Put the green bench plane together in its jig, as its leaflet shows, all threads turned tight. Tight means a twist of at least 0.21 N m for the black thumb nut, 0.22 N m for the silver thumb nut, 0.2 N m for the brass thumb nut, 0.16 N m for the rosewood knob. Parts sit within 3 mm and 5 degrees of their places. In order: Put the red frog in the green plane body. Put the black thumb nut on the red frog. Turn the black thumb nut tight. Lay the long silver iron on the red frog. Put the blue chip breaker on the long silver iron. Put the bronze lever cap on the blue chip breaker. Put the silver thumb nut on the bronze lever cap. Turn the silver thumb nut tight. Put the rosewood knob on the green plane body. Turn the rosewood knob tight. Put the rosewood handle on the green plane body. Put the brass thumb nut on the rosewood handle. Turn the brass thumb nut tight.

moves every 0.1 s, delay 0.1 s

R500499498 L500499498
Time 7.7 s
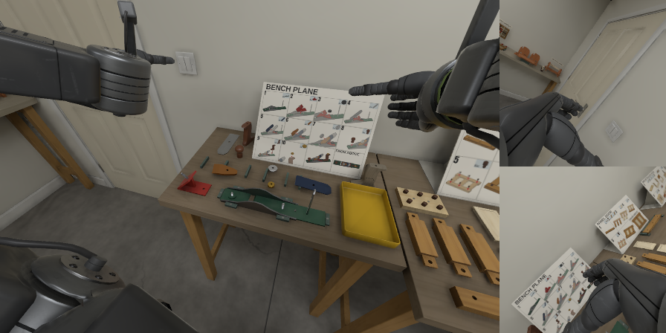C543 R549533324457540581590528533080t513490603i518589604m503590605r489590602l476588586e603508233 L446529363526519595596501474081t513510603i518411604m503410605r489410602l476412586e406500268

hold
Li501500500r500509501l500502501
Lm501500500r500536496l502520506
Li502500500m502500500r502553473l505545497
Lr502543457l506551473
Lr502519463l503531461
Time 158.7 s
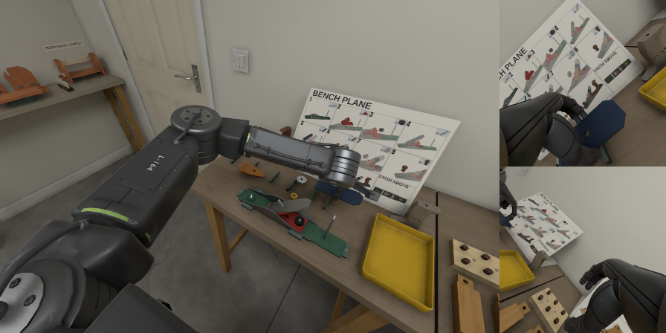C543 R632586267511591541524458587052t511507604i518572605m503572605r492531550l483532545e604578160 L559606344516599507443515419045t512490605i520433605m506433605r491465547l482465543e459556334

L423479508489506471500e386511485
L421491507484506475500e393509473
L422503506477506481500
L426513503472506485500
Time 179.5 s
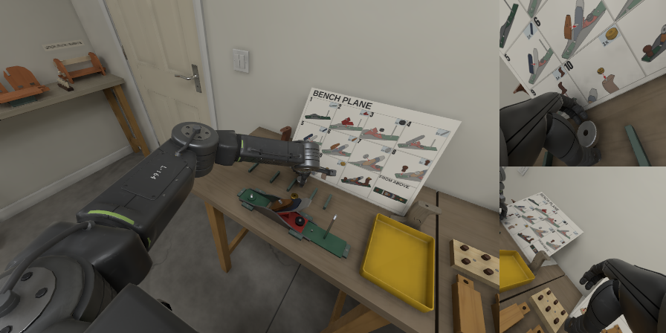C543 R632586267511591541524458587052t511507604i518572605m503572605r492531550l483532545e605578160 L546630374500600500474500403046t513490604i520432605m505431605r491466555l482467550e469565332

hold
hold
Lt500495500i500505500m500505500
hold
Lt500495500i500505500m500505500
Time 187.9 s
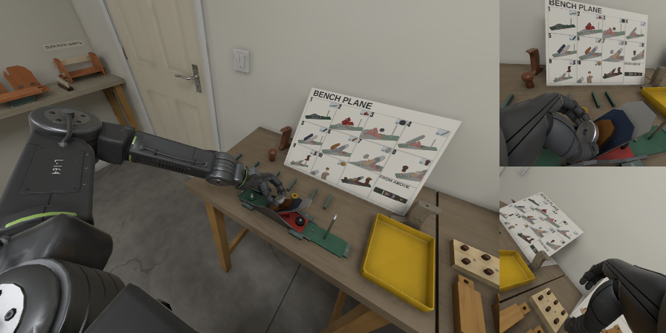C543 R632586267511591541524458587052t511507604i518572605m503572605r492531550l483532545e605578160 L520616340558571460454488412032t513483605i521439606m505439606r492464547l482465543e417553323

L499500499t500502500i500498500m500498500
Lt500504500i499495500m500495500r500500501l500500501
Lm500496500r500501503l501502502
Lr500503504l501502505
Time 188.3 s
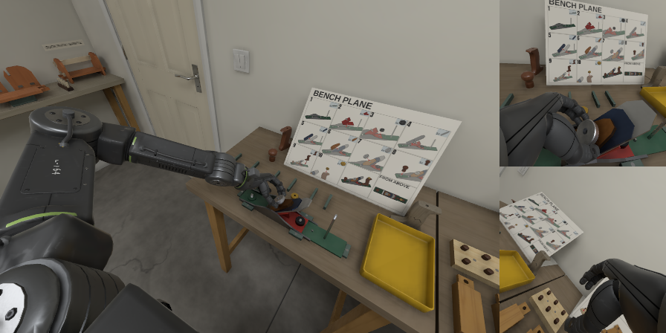C543 R632586267511591541524458588052t511507604i518572605m503572605r492531550l483532545e605578160 L520617340558571460454488412040t513487605i520434606m505434606r492464548l482466544e417553323

Lr500502505l500501503
Lr500501503l500500502
L498500499l500500501
L496501498r500500502l500500501
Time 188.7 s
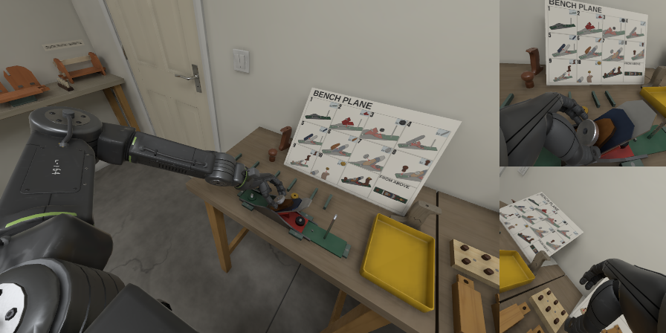C543 R632586267511591541524458588052t511507604i518572605m503572605r492531550l483532545e605578160 L520617340558571460454488412042t513488605i520433606m505433606r492466552l482467547e416553323

L490504496l500500501
L485507495l500500501
L483509495r500500502l500500501
L486507495i500502500l500500501
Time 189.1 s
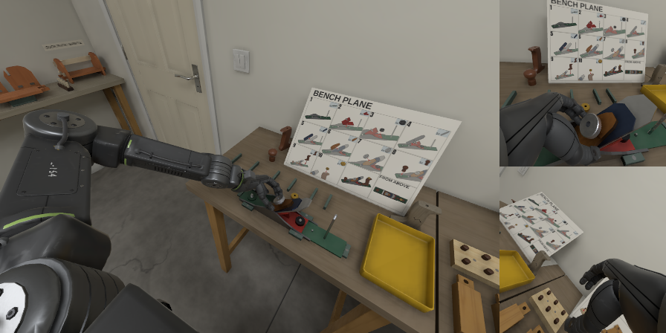C543 R632586267511591541524458588052t511507604i518572605m503572605r492531550l483532545e605578160 L516619339558571460454488412043t513488605i520430606m505433606r492466554l482467549e413554321

L498499498i500505500l501500501e499505499
L510491499
L518483497i500507499
L520479493i500507499
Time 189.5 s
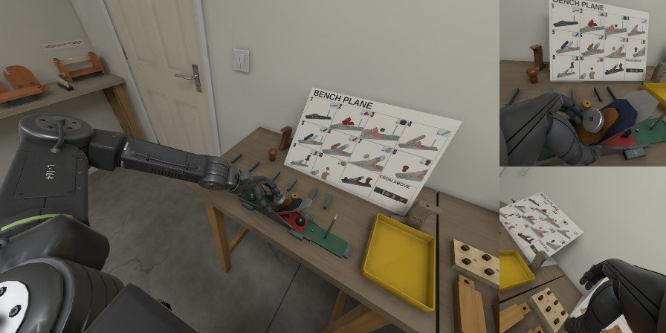C543 R632586267511591541524458588052t511507604i518572605m503572605r492531550l483532545e605578160 L518617339558571460455488412043t513488605i520430606m505433606r492466556l482467550e414555321

L516479486i500507499
L510481481i500507499m500502499
L501487479i500501500m500505499
L493494480i500497501m500508499
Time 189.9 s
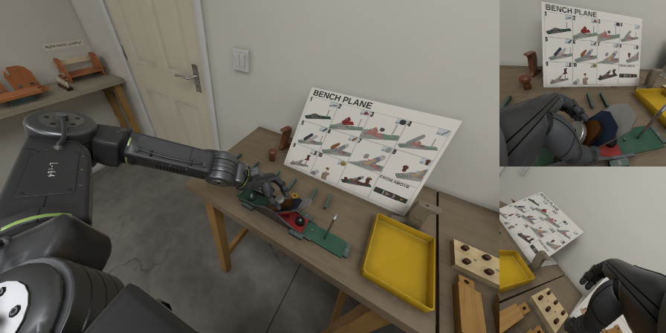C543 R632586267511591541524458587052t511507604i518572605m503572605r492531550l483532545e605578160 L522611333558571460454488412043t513488605i520437605m506428606r492466556l483467550e414554322

L485502483m500509499
L479510488m499510498
L476517496i500499500m498509498
L476522505m497506499
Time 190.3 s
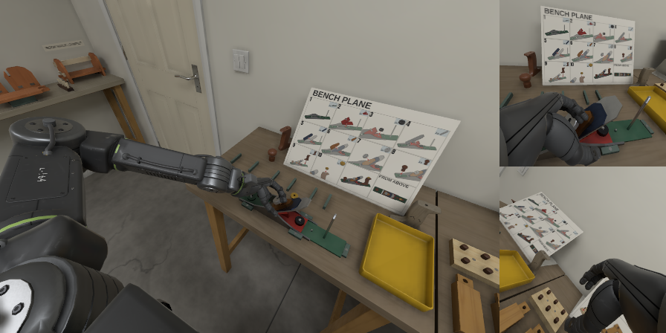C543 R632586268511591541524458587052t511507604i518572605m503572605r492531550l483532545e605578161 L517613330559571460454489412039t513488605i520434606m508439604r492466556l483467550e409556319

L482523513m498500501
L489520518m498498501
L498514520i500493501m499496501
L507507520i500490501m500496501
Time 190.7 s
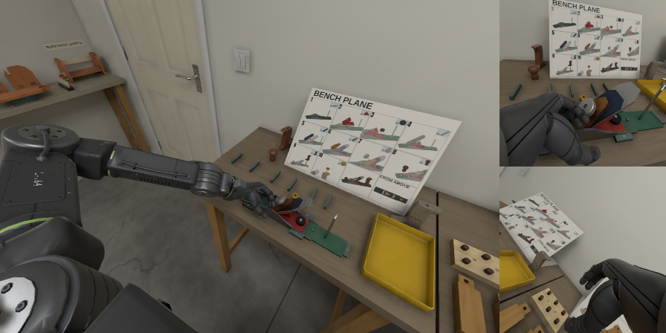C543 R633586268511591541524458587052t511507604i518572605m503572605r492531550l483532545e606578161 L512619334559570460454488412036t513488605i519442605m505437605r492466556l483467550e408558317

L515499516i501488501m500496501
L521490511i502487501e521489514
L523483503i502489500m500499500e518488512
L522478495e515491509
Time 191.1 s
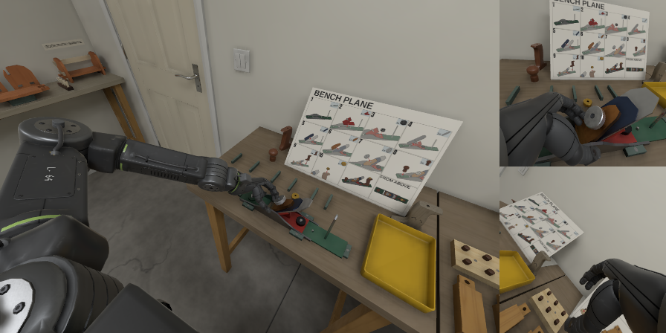C543 R632586267511591540524458588052t511507604i518572605m503572605r492531550l483532545e605578160 L518618338558570460454488412044t513488605i520428606m505434606r492466556l483467550e414555321

L517479488i501499500
L511481483500500500500i500505500
L502486480i500506500m501505499
L495492479m501507499
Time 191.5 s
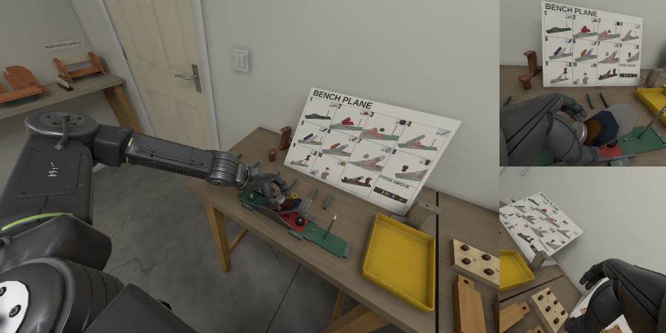C543 R632586267511591541524458588052t511507604i518572605m503572605r492531550l483532545e605578160 L522611334558571460454488412045t513488605i520432605m506428606r492466556l483467550e415554322

L486501482m500508499
L480508487i500501500m499509498
L477516494m498509498
L476521503m496507499
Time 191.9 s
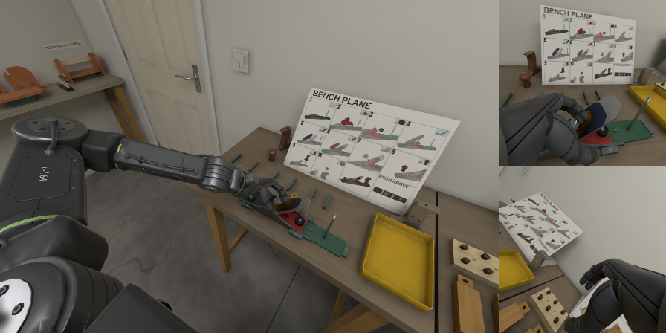C543 R632586268511591541524458587052t511507604i518572605m503572605r492531550l483532545e605579161 L516613330558571460454489412039t513488605i520433605m507439603r492466556l483467550e410556319

L480524512
L487521517m498498501
L496516520m499496501
L504510521i499490501m500495501
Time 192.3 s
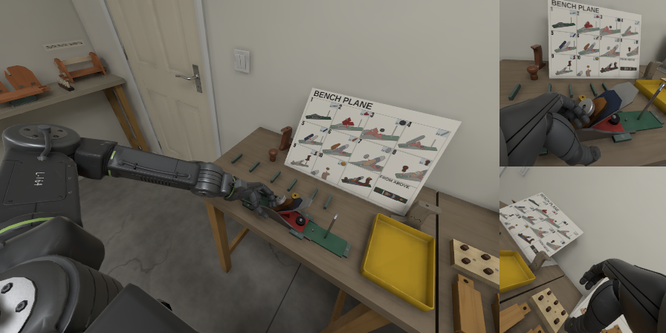C543 R633586268511591541524458587052t511507604i518572605m503572605r492531550l483532545e606578161 L513619334559570460454488412035t513488605i519443604m504438604r492466556l483467550e409558318

L513501518i500487501m501496501
L519493512i501485501e519490513
L523485504i502487501e518491512
L523480496e516491510
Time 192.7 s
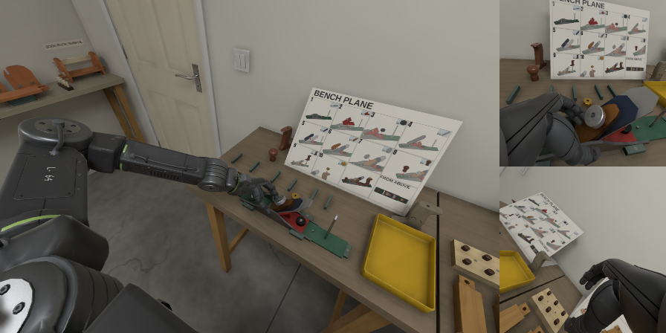C543 R632586267511591540524458588052t511507604i518572605m503572605r492531550l483532545e605578160 L517619338558571460454487412044t513488605i519428605m505434605r492466556l483467550e414555321

L518479490i502499500
L512480485i500505500
L504485481i500507500m500504499
L496491479m500507499
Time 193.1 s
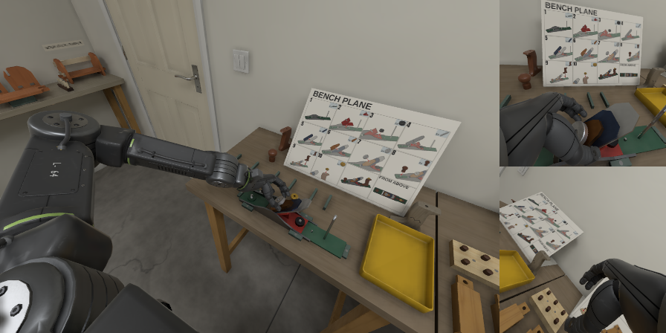C543 R632586267511591541524458588052t511507604i518572605m503572605r492531550l483532545e605579160 L522613335558571460454488412046t513488605i520431606m506429606r492466556l483467550e415554322

L488499481
L482506485m499509499
L477514492m498510498
L475520501
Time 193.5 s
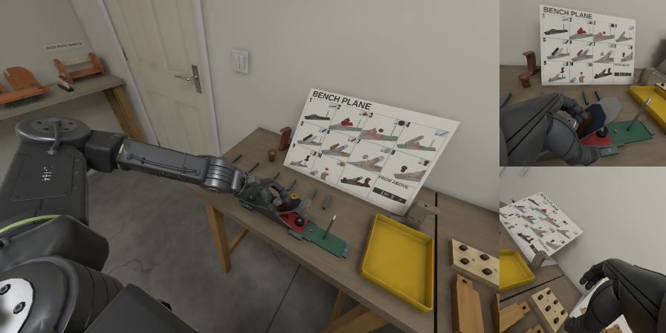C543 R632587268511591541524458587052t511507604i518572605m503572605r492531550l483532545e605579161 L517614330558571460454489412039t513488605i520433606m507439604r492466556l483467550e410556320

L478524510
L485523516m498498501
L494518520i499495500m499496501
L502512521i499491501m500495501
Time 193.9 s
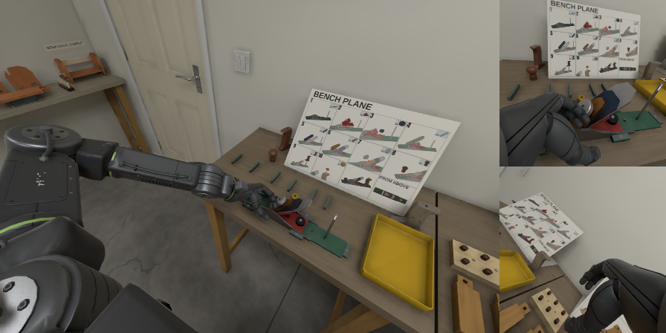C543 R633586268511591541524458587052t511507604i518572605m503572605r492531550l483532545e606578161 L513620334558571460454488412035t513488605i519443604m504437605r492466556l483467550e409558318

L511503519i500488501
L517495514i501486501
L522487506i502486501
L523481498i502491500
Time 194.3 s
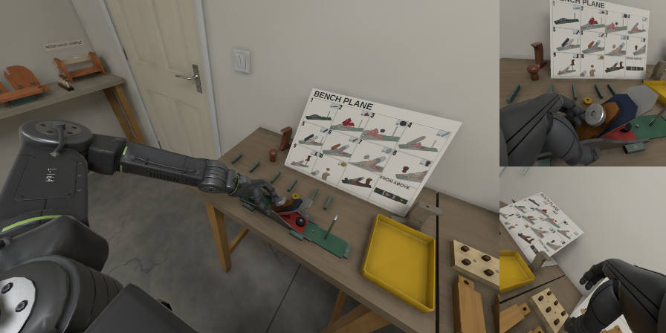C543 R632586267511591540524458588052t511507604i518572605m503572605r492531550l483532545e605578160 L517620338558571460454487412044t513488605i518429605m505434605r492466556l483467550e413557320

L519479491i502498500e512492507
L513482490i501503500m501500500
L504496499i500506500m501504500
L496509509498497501500i500506500m501506500
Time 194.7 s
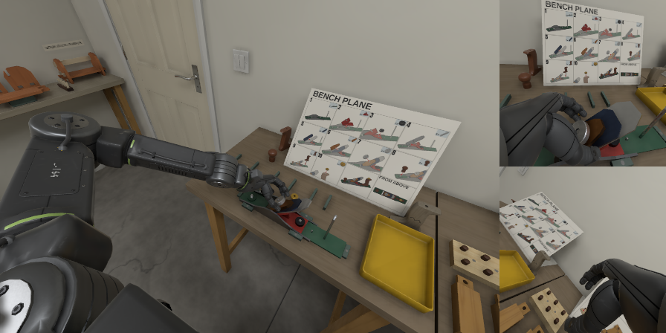C543 R632586267511591541524458588052t511507604i518572605m503572605r492531550l483532545e605579160 L522615337558571460454488412045t513488605i520431605m506430606r492466556l483467550e416555323

L494512512487485509500m500507499
L495508508476471517500i500502500m500506499
L498502503468461523500m500503499e528484513
L500500500465457525500m500499500
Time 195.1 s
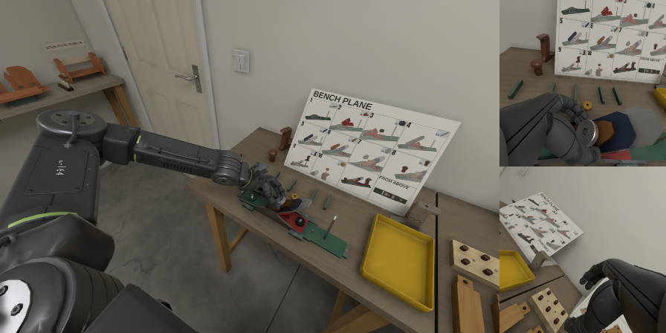C543 R632586267511591541524458588052t511507604i518572605m503572605r492531550l483532545e605579160 L521618340558570459481463409040t513488605i520434605m505436605r492466556l483467550e421553325

L500499499464456526500
L499499498464455526500m500498501
L499499499464456527500m500499500e544486512
L499499498467459525500m500499500e542485509
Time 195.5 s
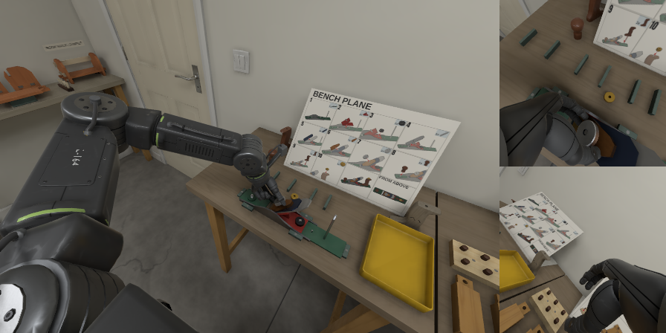C543 R632586267511591541524458588052t511507604i518572605m503572605r492531550l483532545e605579160 L521618340559570460538432438041t513488605i520434605m505434605r492466556l483467550e433548330

L500498499477472517500
L500498499488485509500
hold
L499499499
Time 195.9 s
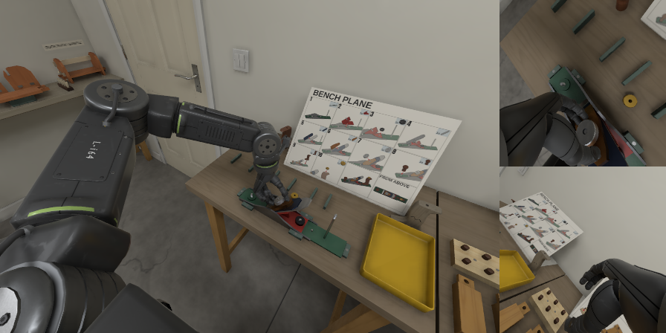C543 R632586267511591541524458588052t511507604i518572605m503572605r492531550l483532545e605578160 L521617340558571460561429465042t513488605i520434605m505434605r492466556l483467550e440544331

hold
hold
L499500500493491505500
L499500500481477513500e523496503
L499500500471465521500e536492503
